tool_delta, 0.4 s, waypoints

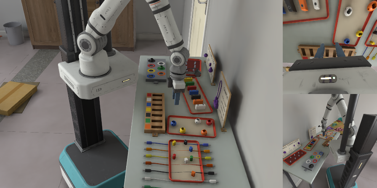R 161 752 1075, -1 100 1, 9 1 -100, 37. Base. Camera 846, 0 56 83, 100 0 0

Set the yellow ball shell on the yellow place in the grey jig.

R510618515499500496500
